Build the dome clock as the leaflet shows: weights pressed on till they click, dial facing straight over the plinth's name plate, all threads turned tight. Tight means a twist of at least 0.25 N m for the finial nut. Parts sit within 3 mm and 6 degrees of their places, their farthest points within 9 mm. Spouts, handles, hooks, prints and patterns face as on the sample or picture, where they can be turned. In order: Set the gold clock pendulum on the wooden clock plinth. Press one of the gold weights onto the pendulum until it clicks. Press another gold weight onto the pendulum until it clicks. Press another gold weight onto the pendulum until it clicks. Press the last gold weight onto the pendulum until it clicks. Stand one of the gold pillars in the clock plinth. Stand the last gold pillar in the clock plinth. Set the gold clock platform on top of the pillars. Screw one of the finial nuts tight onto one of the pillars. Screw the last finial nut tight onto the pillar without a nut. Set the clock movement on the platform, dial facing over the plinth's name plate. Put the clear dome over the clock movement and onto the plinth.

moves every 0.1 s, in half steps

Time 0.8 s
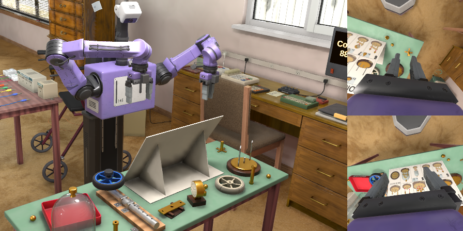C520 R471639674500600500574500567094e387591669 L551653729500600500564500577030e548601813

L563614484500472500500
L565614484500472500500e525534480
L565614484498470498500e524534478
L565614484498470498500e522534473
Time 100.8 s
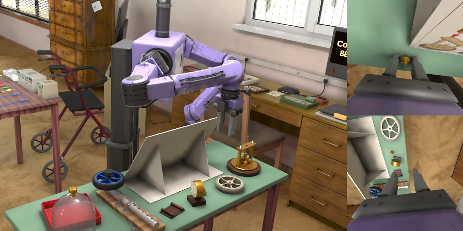C520 R555638596500600500571500430041e476596571 L532715707499600500424500435036e576616763

hold
L500500500498500500464
hold
hold
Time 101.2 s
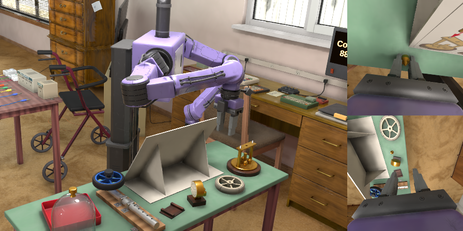C520 R555638596500600500571500430041e476596571 L532715707500600500424499435022e576616763

hold
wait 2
L500488500500498500500
L502472500500496500500
L508444497500486500500
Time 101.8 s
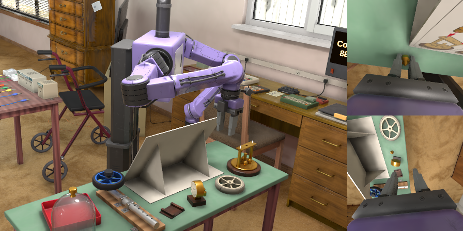C520 R555638596500600500571500430041e476596571 L532713707500600500425499434021e577615764

L520424493500474500500
L547414485500462500500
L574420479500458500500
L598430473500456500500
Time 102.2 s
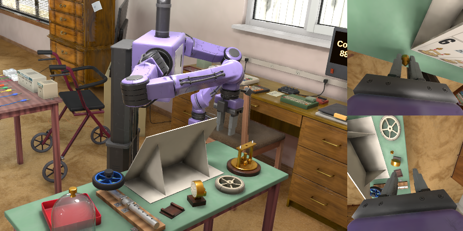C520 R555638596500600500571500430041e476596571 L540699704500600499441499420021e578608769

L612442467500456500500
L619448464500456500500
L621450462500456500500
L621450464500456500500
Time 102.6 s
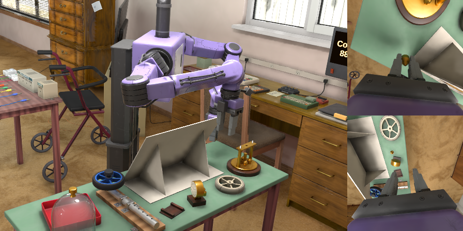C520 R555638596500600500571500430041e476596571 L560690698499600499463499407021e579603774

L623448464500456498500
L623448464500456498500
L623450464500456498500
L621450464500456500500
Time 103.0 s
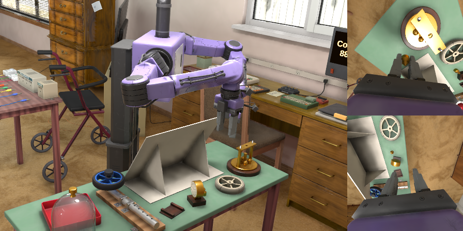C520 R555638596500600500571500430041e476596571 L581681692500600500489500401021e579599772

L619452464498456500500
L606468467498458500500
L590488474498460498500
L559510484500470498500
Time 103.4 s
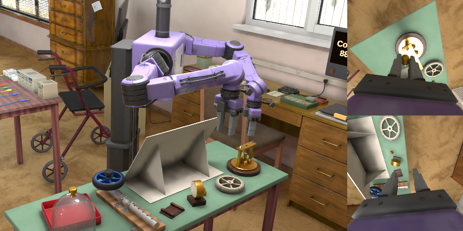C520 R555638596500600500571500430041e476596571 L599677687500600499513499401021e580598766

L531522492500474498500
L508520497500454498500
L502512500498426500500
L498504500498402500500
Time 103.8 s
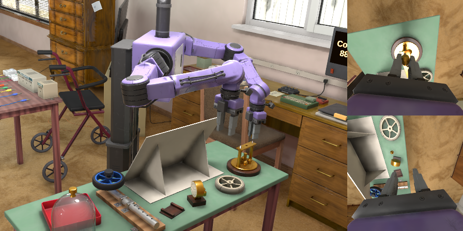C520 R555638596500600500571500430041e476596571 L601680686501600499543499410021e580601764

L500502502498392500500
L500500500500390500500
L500500500500388502500e495528508
L500500500500388500500
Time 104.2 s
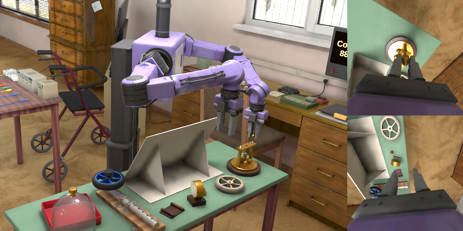C520 R555638596500600500571500430041e476596571 L601680686501600499589499454021e579604765

L498500500498388500500
L500500500498388500500
L500500500498394500500
L500500502500424502500
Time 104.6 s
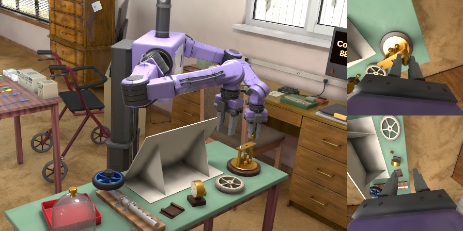C520 R555638596500600500571500430041e476596571 L601680686502600499599498516021e578609766

L500500500500460500500
L500500500500486500500
hold
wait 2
L500506502502500502500
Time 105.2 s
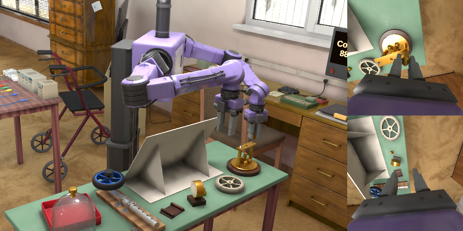C520 R555638596500600500571500430041e476596571 L601680686502600499596499527021e578610766

L500514502
L500520502
L500522502
L500520502
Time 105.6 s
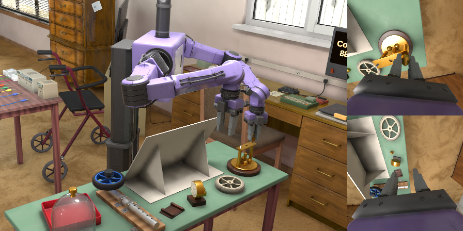C520 R555638596500600500571500430041e476596571 L601683686501600500596499527021e578611765

L500518500500508500500
L500512500500544500500
L500506500500588502500
L498500500500620500500
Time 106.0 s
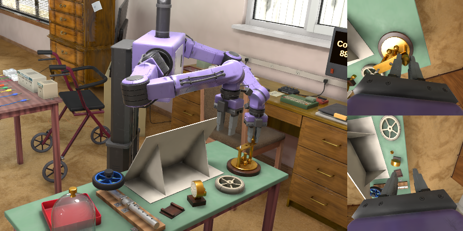C520 R555638596500600500571500430041e476596571 L602685686500600500600500506021e578611765

L498500500500634500500
R500500500 L500500500502638500500
L500500500502640500500
L500500500500640500500
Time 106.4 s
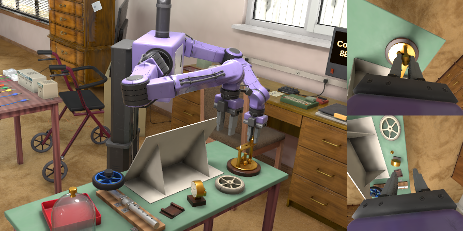C520 R555638596500600500571500430041e476596571 L601685686500600500574500433021e579607764

L500500500502638502500
L500500498502638502500
L502500498502638500500
L502500498502640500500
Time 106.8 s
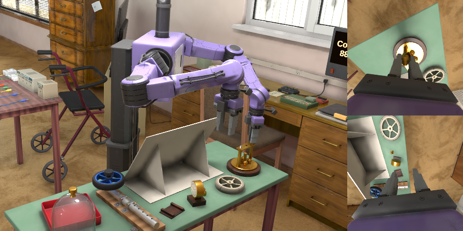C520 R555638596500600500571500430041e476596571 L601685687500600500502500400021e579603763

L502500498502640500500
L502500498502640500500
L500500496502638500500
L500500498502638500500
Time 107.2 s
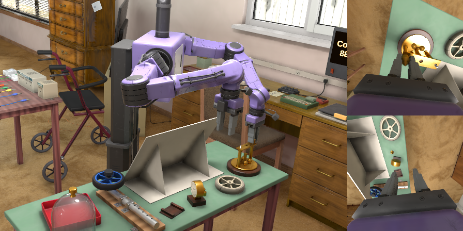C520 R555638596500600500571500430041e476596571 L601685687500600500429500430021e580599762

L500500496502638500500
L498500496502640500500
L498500496502640500500
L498500496502640500500
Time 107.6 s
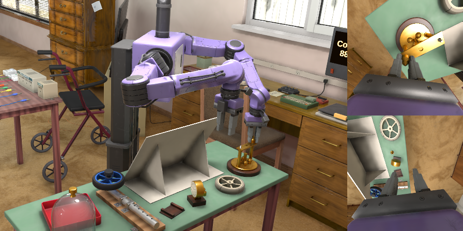C520 R555638596500600500571500430041e476596571 L602685687500600501400500504021e580596760

L498500496502640500500
L498500496502640500500
L496500496502640500500
L496500498502638500500
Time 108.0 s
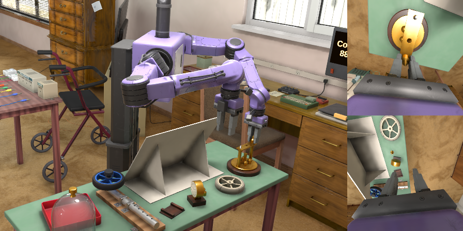C520 R555638596500600500571500430041e476596571 L602685687501600501434500575021e580594759

L496500498502638500500
L496500498502640502500
L496500498502640502500
L496500500502640502500
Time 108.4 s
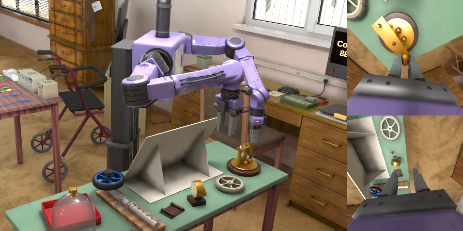C520 R555638596500600500571500430041e476596571 L602685687501600500510500600021e580592758

R500500500 L496500500502632500500
L496500500502594500500
L496500500502550500511
L496500502502520500500
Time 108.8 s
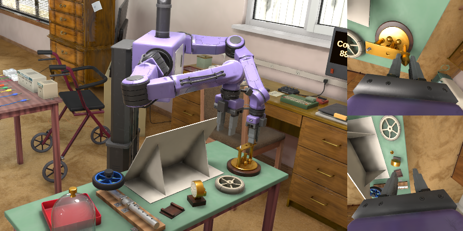C520 R556638596500600500571500430041e476596571 L602685686501600500564500577033e580591757

L498498502502500500500
L500498500500460500500
L500500500500418500500
L500500500500386500500
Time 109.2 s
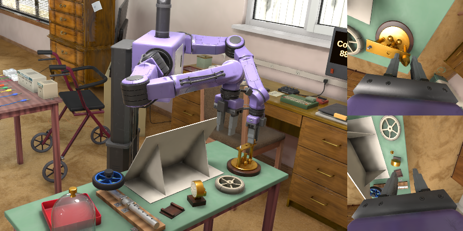C520 R556638596500600500571500430041e476596571 L601685686501600500550499586032e579591757

L500500502500372500500
L500500500500368498500
L500500500500368498500
L500500500500368498500
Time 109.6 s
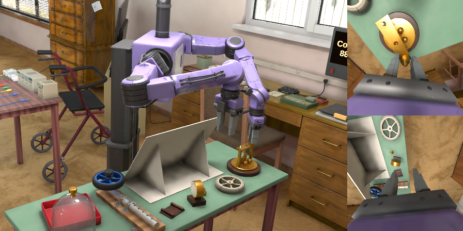C520 R556638596500600500571500430041e476596571 L601685686501600501477499597032e580592758

L500500500500368500500
L500500500500368500500
L500500500500368498500
L500500500500368498500e499518512
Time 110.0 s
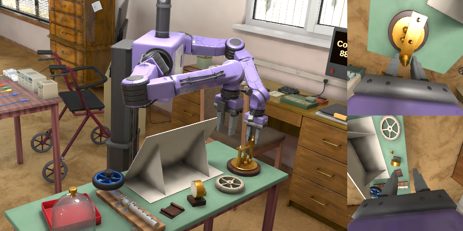C520 R556638596500600500571500430041e477596571 L602685686500600502416499554032e580594758

L498500500500368498500
L498500500500368498500
L500500500500368498500
L500500500500368498500
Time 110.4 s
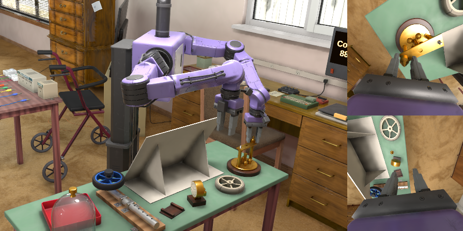C520 R556638596500600500571500430041e476596571 L601685686500600502402500480032e580597760

L500500500498368498500
L500500500498368498500
L500500502500368500500
L500500500500368500500
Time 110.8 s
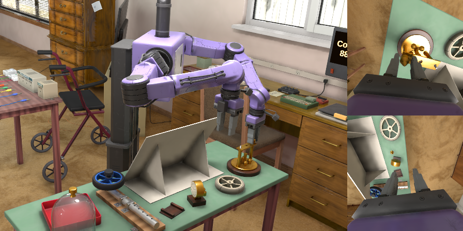C520 R556638596500600500571500430041e476596571 L601685686500600501444500417032e580600761

L500500500500368500500
L500500500500368498500
L500500500500368498500
L500500500500366498500
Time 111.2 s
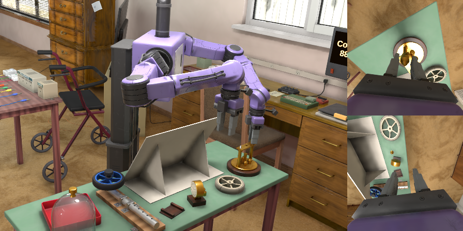C520 R556638596500600500571500430041e476596571 L601685686500600500518500402032e579603763

L500500500500366500500
L500500500500368500500
L500500500500368500500
L500500500500368498500
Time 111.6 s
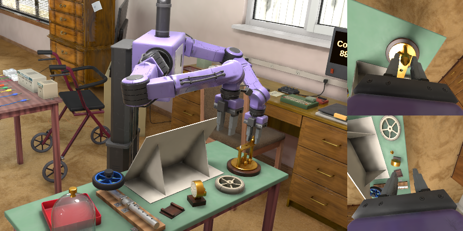C520 R556638596500600500571500430041e476596571 L602685686500600500582500443032e579607764

L498500502500368498500
L500500502500368498500
L500500500500374500500
L500500500500410500500
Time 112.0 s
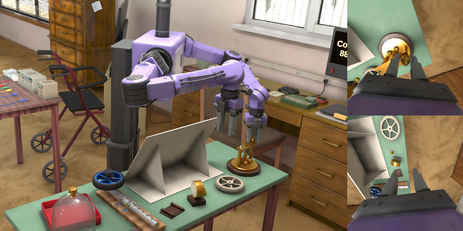C520 R556638596500600500571500430041e476596571 L601685686501600500599499516032e578611765

L500500500500452500500
hold
L500500500500496500481
hold
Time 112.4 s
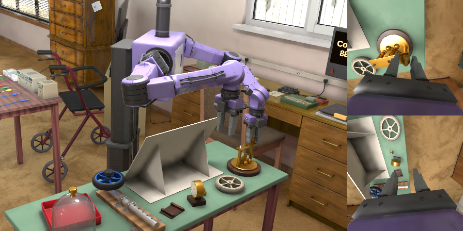C520 R556638596500600500571500430041e476596571 L601685686501600500593499537027e578612765

hold
hold
hold
hold
L498500500500544500500
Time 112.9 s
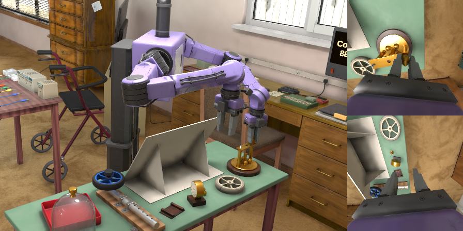C520 R556638596500600500571500430041e476596571 L602685686501600500593499536022e578612765

L498500500500588500500
L498500500500620502500
L498500500500628502500
L498500500500630502500
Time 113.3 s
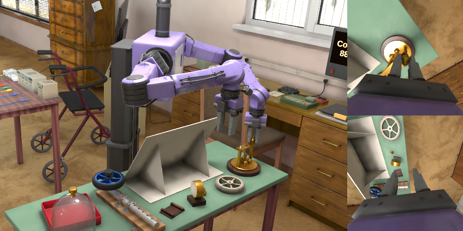C520 R556638596500600500571500430041e476596571 L602685686501600500596499471022e578608764

L498500500500632502500
L498500500500632502500
L498500500502632502500
L498500500502632502500
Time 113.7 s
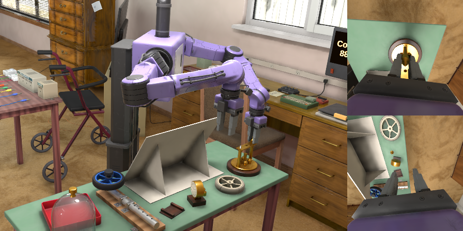C520 R556638596500600500571500430041e476596571 L601685687500600500548500412022e579604763

L498500500502632502500
L500500500502632502500
L500500500502632502500
L500500498502632502500
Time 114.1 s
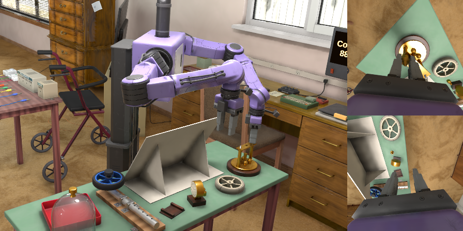C520 R556638596500600500571500430041e476596571 L601685687500600500473500404022e580601762

L500500498502632502500
L500498498502632500500
L500498498502632500500
L500498498502632500500
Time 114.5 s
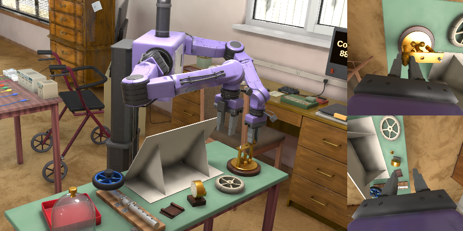C520 R556638596500600500571500430041e476596571 L602685687499600501413500450022e580598761

L498498498502632500500
L498498498502632500500
L498498498500632500500
L498498498500632500500
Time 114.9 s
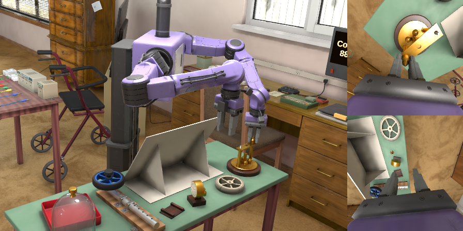C520 R556638596500600500571500430041e476596571 L602685687500600501403500524022e580595759

L498498498500632502500e500494494
L498498498500632502500
R498498500 L498498498500632500500
L498498498502632500500
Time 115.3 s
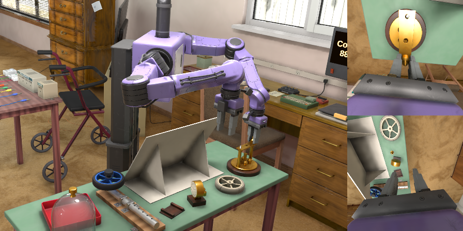C520 R556638596500600500571500430041e476596571 L602685687501600501448500585022e580594759

L498498498502632502500
R500500500 L498498500502632502500
L498498500502632502500
L498498500502632502500
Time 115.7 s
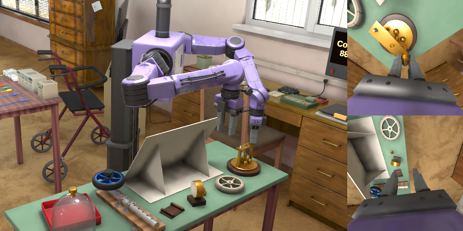C520 R556638596500600500571500430041e477596571 L602685687501600500522500598022e580592758

L498498500502626502500
L498498500502590500500
L498498500502548500511
L498498500502518500500
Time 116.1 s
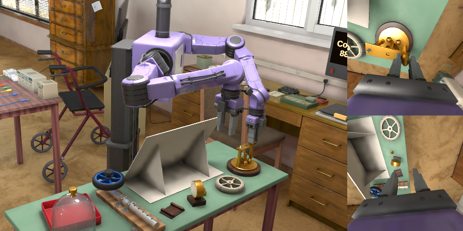C520 R556638596500600500571500430041e477596571 L602685686501600500565500576033e580591758

L498498500502500500500
L500500502502460500500
L500500502500418500500
L500500502500386500500
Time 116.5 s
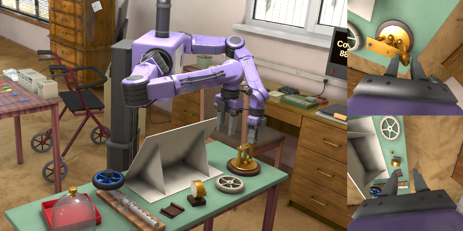C520 R556638596500600500571500430041e477596571 L601685686501600501543499590033e579591757

L500500500500372498500
L500500500500368498500
L500500500500368498500
L500500500500368498500
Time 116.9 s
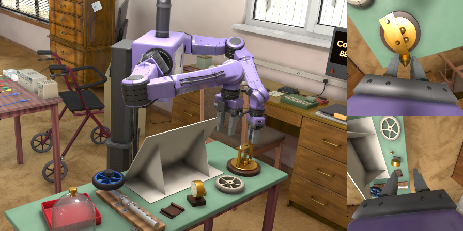C520 R556638596500600500571500430041e477596571 L601685686501600501468499595033e580593758

L500500500500368500500
R498500500 L500500500500368500500
L500498500498368498500
L500498500500368498500
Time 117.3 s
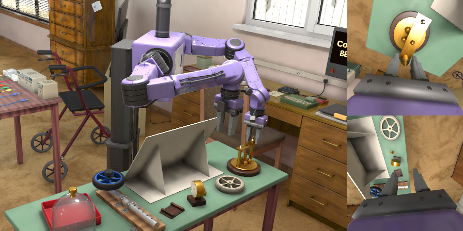C520 R555638596500600500571500430041e476596571 L601685686500600501411499545033e580594758

L500500500500368498500
L500500500500368500500
L500500500500368498500
L500500500500368498500
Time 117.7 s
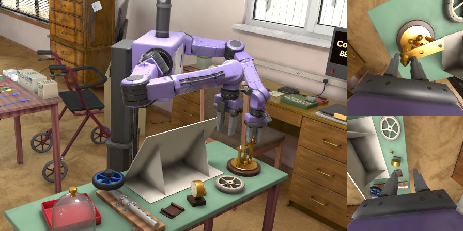C520 R555638596500600500571500430041e476596571 L602685686500600501405500470033e580597759

L498500500500368498500
L498500500500368498500
L500500500500368498500e499524510
L500500500500368498500
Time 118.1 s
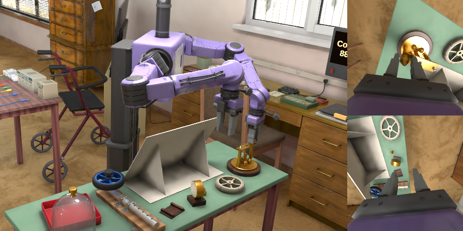C520 R555638596500600500571500430041e476596571 L601685686500600501453501412033e580599761

L500502502500368500500
L500500500500368500500
L500500500500368498500
L500500500500366498500
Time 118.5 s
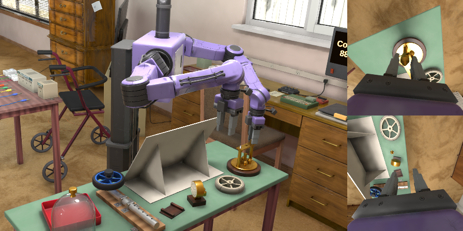C520 R555638596500600500571500430041e476597571 L601685686500600501528501404033e579603762

L500500500500368498500
L500500500500368498500
L500500500500368498500
L500500500500368500500
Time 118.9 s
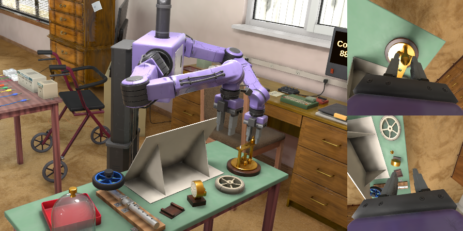C520 R555638596500600500571500430041e476597571 L601685686500600500587500451033e579607763

L500500500500368500500
L500500502500368498500
L500500502500374498500
L500500502500410498500
